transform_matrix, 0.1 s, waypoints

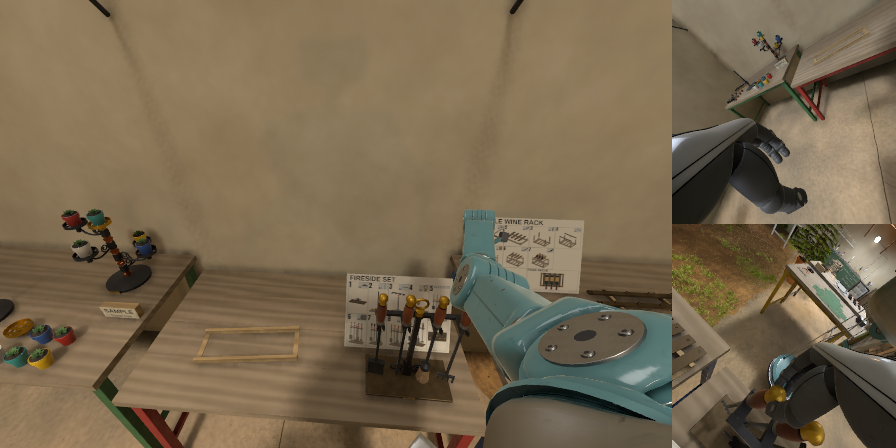R 232 -672 1078, 14 -12 -98, -74 64 -19, 19, tips 16 28 125, 21 64 126, 4 61 125. L 95 420 933, 0 0 -100, -100 0 0, 49, tips 15 -15 124, 21 -79 126, 4 -79 125. Base. Head -41 33. Camera 82 -58 1655, 64 -55 -54, -65 -76 0
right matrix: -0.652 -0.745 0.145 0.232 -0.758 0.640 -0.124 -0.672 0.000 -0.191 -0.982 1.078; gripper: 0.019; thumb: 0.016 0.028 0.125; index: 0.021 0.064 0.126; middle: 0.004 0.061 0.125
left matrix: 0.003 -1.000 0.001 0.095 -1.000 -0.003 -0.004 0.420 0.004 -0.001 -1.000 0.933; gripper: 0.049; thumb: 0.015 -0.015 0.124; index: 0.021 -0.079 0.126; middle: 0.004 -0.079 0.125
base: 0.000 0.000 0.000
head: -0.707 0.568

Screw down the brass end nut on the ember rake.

right matrix: -0.645 -0.750 0.147 0.232 -0.764 0.635 -0.116 -0.674 -0.006 -0.187 -0.982 1.078; gripper: 0.024; thumb: 0.016 0.025 0.124; index: 0.022 0.067 0.126; middle: 0.004 0.064 0.125
left matrix: 0.004 -1.000 0.001 0.095 -1.000 -0.004 -0.003 0.419 0.003 -0.001 -1.000 0.932; thumb: 0.015 -0.014 0.124
head: -0.694 0.568
